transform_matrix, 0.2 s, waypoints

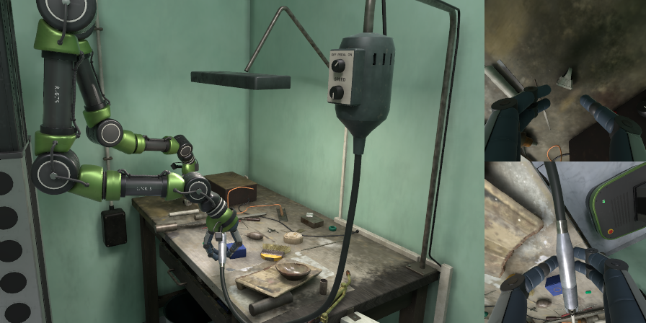R 439 -222 89, 8 19 -98, -93 36 0, 18, tips 0 -17 144, 12 18 146, -12 19 146. L 513 431 65, 0 0 -100, 64 77 0, 44, tips 0 31 145, 12 -30 147, -12 -30 147. Base. Camera 83 -1252 645, 36 90 -25, 93 -37 1
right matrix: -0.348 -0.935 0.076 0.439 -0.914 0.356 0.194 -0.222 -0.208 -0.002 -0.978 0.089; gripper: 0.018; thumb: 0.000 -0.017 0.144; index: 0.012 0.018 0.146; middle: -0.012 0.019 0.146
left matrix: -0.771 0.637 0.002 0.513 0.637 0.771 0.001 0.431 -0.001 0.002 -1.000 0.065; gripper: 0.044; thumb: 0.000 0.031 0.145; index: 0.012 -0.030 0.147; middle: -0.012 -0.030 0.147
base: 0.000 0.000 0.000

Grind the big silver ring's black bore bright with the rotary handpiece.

right matrix: -0.348 -0.935 0.076 0.439 -0.915 0.356 0.192 -0.222 -0.207 -0.003 -0.978 0.090; gripper: 0.004; thumb: 0.000 0.012 0.129; index: 0.012 -0.008 0.134; middle: -0.012 -0.007 0.134
left matrix: -0.771 0.637 0.002 0.513 0.637 0.771 0.001 0.429 -0.001 0.002 -1.000 0.039; thumb: 0.000 0.032 0.145
